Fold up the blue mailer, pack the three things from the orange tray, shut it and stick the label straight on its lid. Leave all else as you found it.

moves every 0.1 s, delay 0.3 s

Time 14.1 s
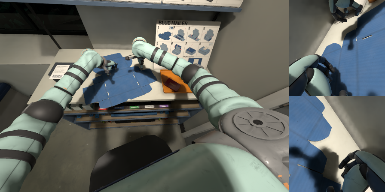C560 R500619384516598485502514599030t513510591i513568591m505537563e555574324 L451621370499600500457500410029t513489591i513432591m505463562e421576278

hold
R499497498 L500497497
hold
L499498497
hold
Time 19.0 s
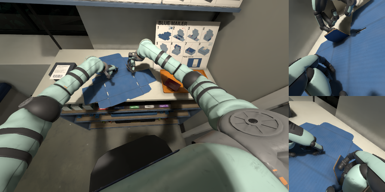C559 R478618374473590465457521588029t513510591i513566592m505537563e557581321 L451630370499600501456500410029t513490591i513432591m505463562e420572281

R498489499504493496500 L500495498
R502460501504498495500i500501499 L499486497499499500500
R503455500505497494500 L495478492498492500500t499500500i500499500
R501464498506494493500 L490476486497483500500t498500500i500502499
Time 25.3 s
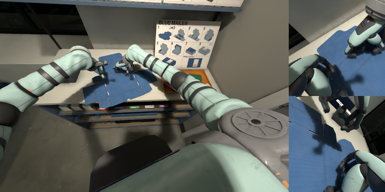C560 R465624370500600501404500527030t515510591i512569593m505537563e546582320 L443610353523597491529484406029t513489591i513432592m505463562e398564272

R521498454 L501517441492481510500
R519500459 L504518445492485508500
R515500467 L504516456493488506500
R510499476 L503511468495491504500
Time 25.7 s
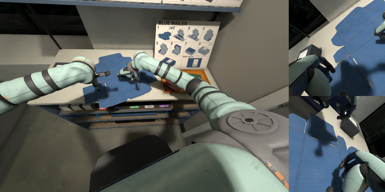C559 R475620350500600502404499527030t513511591i513568592m505537563e564587316 L438610328507599488561486422029t513490591i513432592m505463562e390558268

R505499487 L502506482497495503500
hold
hold
R500499499
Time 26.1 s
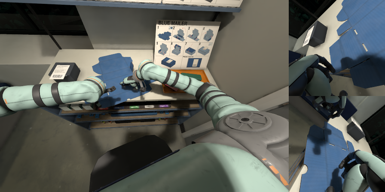C559 R481620335499600501404499527030t513511591i513568591m505537563e574589312 L439617309500598481575487435029t513490591i513432592m505463562e390554270

R501500499 L500500498
R502507499 L501509499
R502514500 L503519501500501499500
R501517500500501500500 L503521502
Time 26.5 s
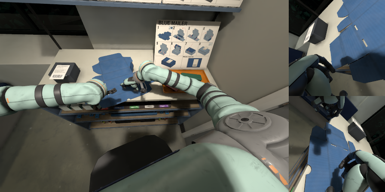C559 R481620334500600500404500527030t513511591i513568591m505537563e574589311 L439617307499598480576487436029t513490591i513432592m505463562e391554271

R501517500 L502518501
R501515500 L502514500500500500500
R501512499 L502509500
R500506499 L504504501
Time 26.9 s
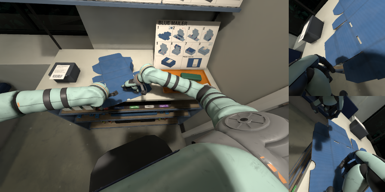C559 R482626334500600500404500528030t513511591i513568591m505537563e574591309 L440624308500598479575486436029t513490591i513432592m505463562e393559270

R500505499 L507501502501500498500
L504499502505500489500
Ri500499501 L501497501510500478500
L499497500512500474500
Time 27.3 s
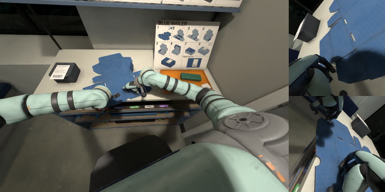C559 R482630335500600500404500528029t513511590i513569591m505537563e574593308 L441629309500598479576486436029t513490591i513432592m505463562e394563271

L499496499512501474500i501503499
Rt502500500 L500495499512501475500i501504499
Ri500501501 L501494500511500478500
L502492500507500485500i501506500
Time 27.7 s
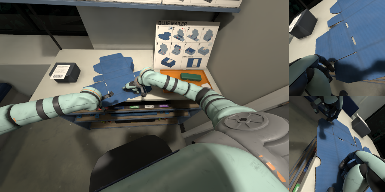C559 R482630336500600500404500528030t512510590i513568591m505537563e574593309 L442629310525596491571475434031t513490591i512429592m505463562e385568260

Rt503500500 L504491501504501492500i501506500
L506488502i501506500
Ri500503501 L510486503i501506500
Rt504500500 L514485504i501506500
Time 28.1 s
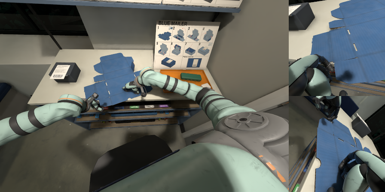C559 R483630336500600500404500528029t511511590i513567591m505537563e575593309 L443626310553584504561464430031t513490591i513429591m505463562e377572245

L517484505i501506501
Ri499503502 L522485507501505500500
L525488508502509501500i500504503
Rt505500501i499504502 L526494508503512503500
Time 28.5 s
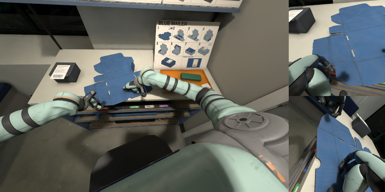C559 R483630336500600501404500528029t511510590i513567591m505537563e575593309 L444620311555583506561464429030t513490591i513431590m505463562e376570246

L527500508504515506500i500499504
L525504509504517508500i500497503
L521507509504517508500i500497501
Rt503499500 L519512508504517508500i499497500
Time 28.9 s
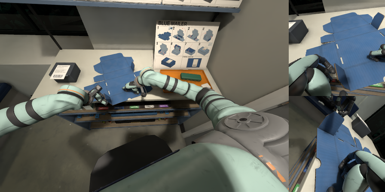C559 R482630336500600500404500528029t512511591i513567591m505537563e574593309 L453615314553585503554469422027t513490591i514437590m505463562e380569253

Rt504498500i499504501 L516517506504517509500i499497500
L511521505503515508500i499497499
R500504499 L506517503502513506500
R500496499i499504502 L501490500500507505500i500498499
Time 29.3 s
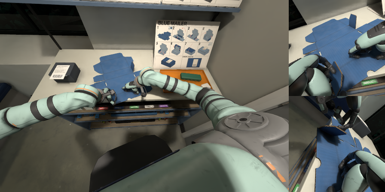C559 R482630335500600500404500527028t513511591i513567591m505537563e574593308 L462619318542591496535480408028t513490591i513434593m505463562e387571261

R499488500 L495462499498501505500e496469512
R495481510t500499500 L484455502497495508500e495459513
R490480521t497501500i500498499 L473461507496489511500i500501500
R484483534i501497498 L459475514495482513500
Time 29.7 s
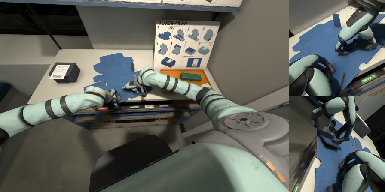C559 R482629335500600500404500527031t515510591i513570592m505537563e574593308 L465623319531595492519485403030t513490591i513431592m505463562e390572264

R479486544 L448490521494477515500
R477490547 L446502530494476513500
R478494547i500499500 L450509537495479509500
R479497544 L455514540495482506500
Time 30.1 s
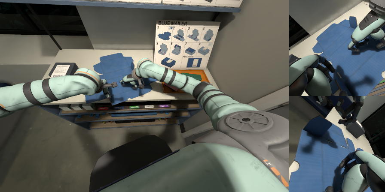C559 R478622345500600500404500528031t514510591i513570592m505537563e568588314 L453608323518598490536484408030t513489591i513432592m505463562e388556268

R481498539 L460516539496485504500
R486499531 L468513531498488503500
R490498521 L477509522499492502500
R495498510 L488504511500496501500
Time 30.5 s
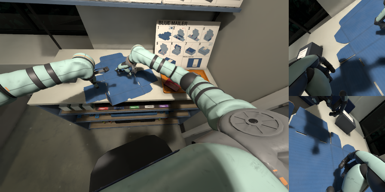C559 R469620365500600499404500528029t513511591i513568591m505537563e553581321 L432612338508598485565483426030t513489591i513432592m505463562e393553272

R499498502 L497500502501498501500
hold
hold
R502508500 L502509501
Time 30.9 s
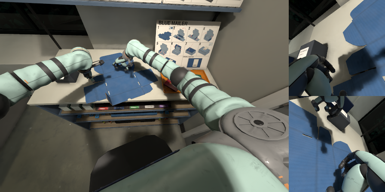C560 R464620375500600499404500528029t513511591i513568591m505537563e542577322 L422617349508598482574482435030t513490591i513432592m505463562e400556276

R503516501 L503519503500501500500
R503517501500501500500 L503521503
R503516501 L503518502
R502514499 L503514500
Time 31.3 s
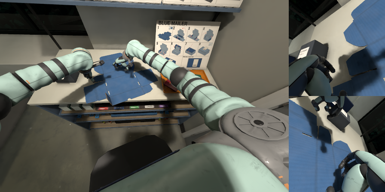C559 R464622376500600500404500528029t513511591i513568591m505537563e541577322 L422619349507598483574483435030t513490591i513432592m505463562e400557276

R501511498 L503510499
R501506498 L504504500501500498500
L506500502502500495500
Rt500499500 L504498502506500486500
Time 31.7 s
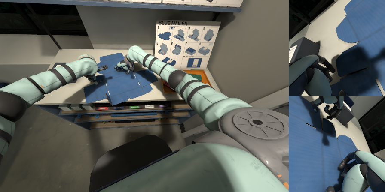C560 R465629377500600500404500529029t513511591i513568591m505537563e540580320 L423628350507598482574483435030t513490591i513432592m505463562e404562277

L502497501510500477500
L500496500512500474500
L500494500512500475500
L501489501509500482500
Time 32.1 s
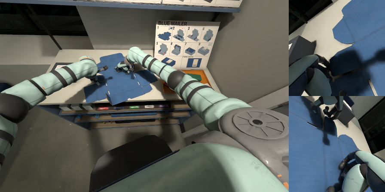C559 R465630377500600500404500529029t513511591i513568591m505537563e539580321 L425629352517598486572478434030t513490591i513432592m505463562e402564276

L503485501505500488500
Rt501499500i500501501 L507482503503500492500
L512479505503501495500
L515479506503504498500
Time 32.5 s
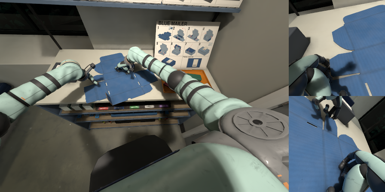C559 R465630377500600500404500529029t512511590i513568591m505537563e539580321 L427626353549587501562466429030t513490591i513432592m505463562e392568267

L518482507503507501500e506491509
L522488508504511504500i500501499
L523495508505515507500
L522502509505516508500
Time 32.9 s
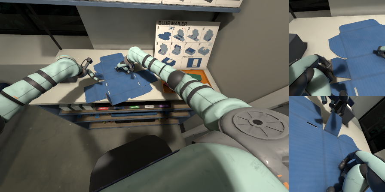C559 R465630377500600500404500529029t513511590i513568591m505537563e539580321 L432618355556583504557464426030t513489591i513432592m505463562e391566267

Ri499502501 L522507509505517509500
L520513508504517509500
L517517506504516509500
L512521505503515508500
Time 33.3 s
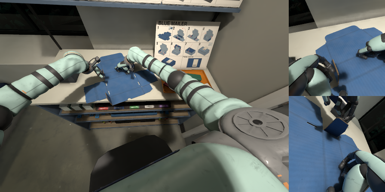C559 R465630377500600500404500529029t513511590i513568591m505537563e539580321 L441616358549587499544474414029t513490591i513432591m505463562e396565272

R501503499t501498501 L507518503502513506500i500499501
R501497499i499502502 L502492500501507505500
R502488498500501500500 L498465498499502505500
R508479494500505500500t501500500 L499456493498502506500
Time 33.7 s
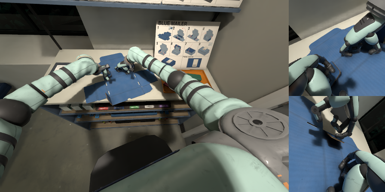C559 R465630377500600500404500529029t513511590i513568591m505537563e539580321 L448624361536593493523484404029t513490591i513433591m505463562e404568276

R516474487499511499500t499501499i500499499 L504461486498504508500
R527474479497518497500t499501499 L510476479499506509500
R537475474496525496500 L515491474499509509500e495489499
R540476472496528495500i500499499 L517499472499510510500
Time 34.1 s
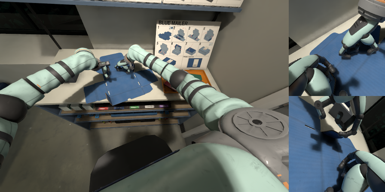C560 R467626376500600500405500532032t514509591i512570593m505537563e544580321 L448614359527596490517485403030t513489591i513432592m505463562e403562276

R540477471496529495500e536494497 L516501472500510510500
R540481472496529495500 L516503473500512508500
R540486474497528494500 L517506473501514506500
R541497475499528493500 L519509476503516503500
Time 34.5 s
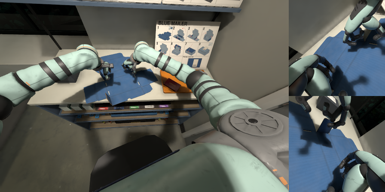C559 R481615366505600495422507562030t513510591i513568592m505537563e563579321 L453609350511599487507486401030t513490591i513432592m505463562e400556276

R541507476500528492500 L520513478505518501500
R540512478501528492500 L521515479506519499500
R539513480501528492500 L520515480505519498500
R533512483501523493500 L516513484505517498500
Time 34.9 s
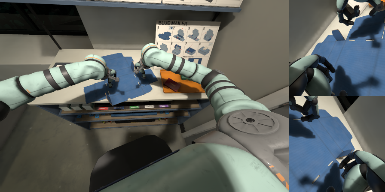C559 R499610354508599490456513589030t513510591i513568591m505537563e577575318 L460612339499599490488490401030t513490591i513432592m505463562e398558275

R525509487501518494500 L513510488504513499500
R514504492500510496500 L507505492502507499500
R504500497500503498500
R500499499
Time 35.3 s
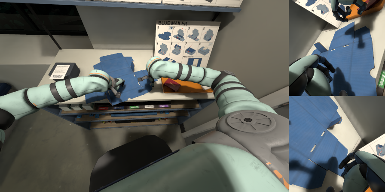C559 R515616345513598487494514599030t513510591i513568591m505537563e585574315 L468619331499600499461498408030t513490591i513432592m505463562e396565271

hold
R500500499 L499500499
R499509498 L499507499
R498518498 L500514498
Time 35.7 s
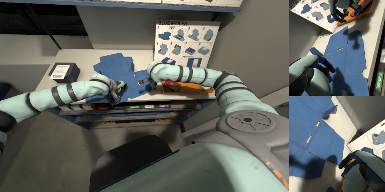C559 R519618343515598486504513599030t513510591i513568591m505537563e586573315 L470620330500600500455500411030t513490591i513432592m505463562e396567271

R498520498 L499517498
R498519498 L499517499
R498514498 L500515499
R498509498 L500512499
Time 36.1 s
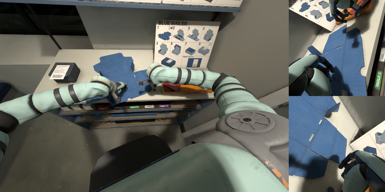C559 R518622343516598486504513599030t513510591i513568591m505537563e585576314 L470624330500600500455500411030t513490591i513432592m505463562e397569270

R495504497 L500506498
R493501496499501502500 L499505498
R495498498495501512500 L499505499i500501500
R499497499490500522500
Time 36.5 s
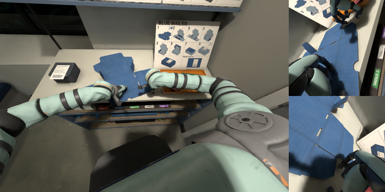C559 R518629343516598486504513599030t513510591i513568591m505537563e584580313 L470630330500600500455500411030t513489591i513432591m505463562e398573269

R501496500488499526500
R501496500489499526500
R500495500490500524500e524501479 L499505499500500500500i500500501
R499494499490500522500i500496500 Lt502501500i500500501
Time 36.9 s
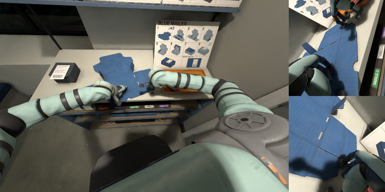C559 R516629342499598479502521598030t513510591i513570591m505537563e589580310 L470630330500600500455500411029t512489590i513432591m505463562e398573270

R498492499493500516500
R497491498497500508500i501495500 Lt503500500
R494488496499499503500i501494500
R491486495 Li500499501
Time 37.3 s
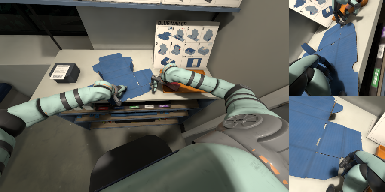C559 R515627342465586464491535593031t513510591i512571591m505537563e599579302 L469630330499600500455500411029t511490591i513433591m505463562e397573270

R487485493i501494501 Lt504500500i500498501
R484485491
R480486488501496501500
R477487487503492501500 Lt504500500
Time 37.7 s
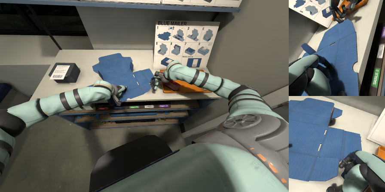C559 R514622342458583462489536592030t513510591i513570590m505537563e600577301 L469630330499600500455500411029t511490591i513433591m505463562e397573269

R476493485505487500500i500498503 Li499498502
R476500485507484499500i499500504
R476506486508483498500i499502503 Lt504500501i499498502
R478507489508483497500i500502501
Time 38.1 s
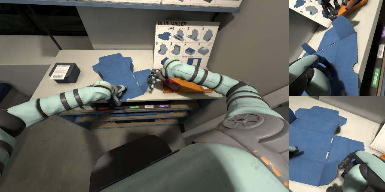C559 R507615340459584464484533593028t513510591i514565589m505537563e598576305 L469630330499600500455500411029t512489591i513433591m505463562e397573270

R481512491509483497500i500502500 Li499497502
R485517493509483497500i500502500 Lt504501500
R489521495507484497500i500503499 Lt503501500
R493518496506487497500 L500504499
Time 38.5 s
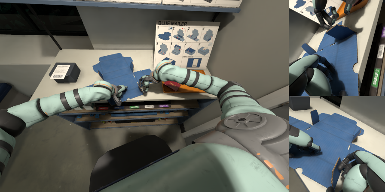C559 R498617334471589465462523590028t513510591i513565593m505537563e591580308 L470630330500600500455500411029t513489591i513433591m505463562e398573270

R498490499505493497500 L500496499t504501500i499496501
R503462502503499495500 L500487499499498500500
R509455505503504493500 L498475495498493500500t499500500i500498500
R514461509505508490500 L495468489496487501500t497500500i500502499e495479506
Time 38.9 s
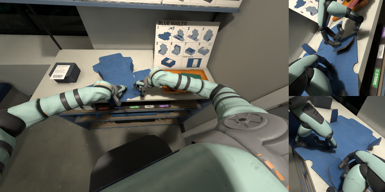C559 R493626332483594470443515581030t513510591i513568592m505537563e586585308 L470630330500600500455500411029t513489591i513433591m505463562e398573270

R519474514507513488500i500499500 L493464483494480502500
R523486519507516488500 L488463481492473502500
R524494522506516489500 L478469484493470502500
R523498523505514492500e501493502 L467477488495470502500
